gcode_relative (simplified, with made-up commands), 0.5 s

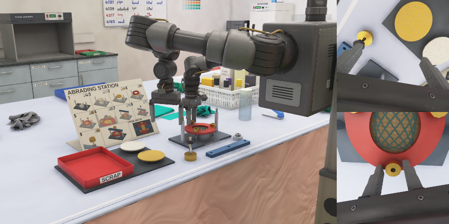R 653 -47 77, 0 0 -100, -21 98 0, 37. L 519 235 172, 0 0 -100, 90 44 0, 110. Base. Camera -500 1137 596, 72 -64 -28, -67 -74 -2

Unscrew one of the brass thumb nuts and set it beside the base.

T1 G91 G1 X-0.6 Y0.0 Z-0.3 A0.0 B0.0 C6.4 S14.0
